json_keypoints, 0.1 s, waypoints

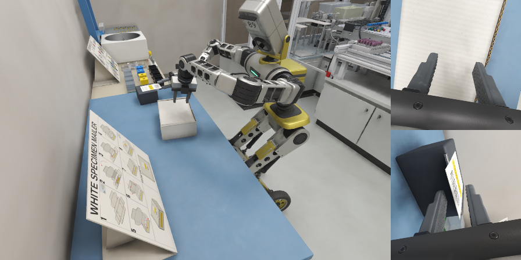R 584 -273 857, 98 19 -9, 9 2 100, 28. L 497 45 910, 17 -28 -95, -99 0 -17, 50. Base. Camera 593 960 1399, -14 -80 -59, -98 19 -3
{"right": {"points": [466.6, -295.8, 867.9, 582.0, -273.7, 833.4, 586.1, -272.9, 881.3]}, "left": {"points": [476.9, 78.2, 1023.5, 462.4, 44.9, 903.9, 531.4, 45.2, 915.9]}, "base": [0.0, 0.0, 0.000]}

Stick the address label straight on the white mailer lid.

{"right": {"points": [468.7, -295.0, 867.2, 585.3, -272.9, 846.4, 587.1, -272.6, 866.5]}, "left": {"points": [503.4, 71.5, 1033.6, 502.8, 38.7, 916.4, 543.5, 38.9, 923.4]}, "base": [-0.3, 0.2, 0.000]}
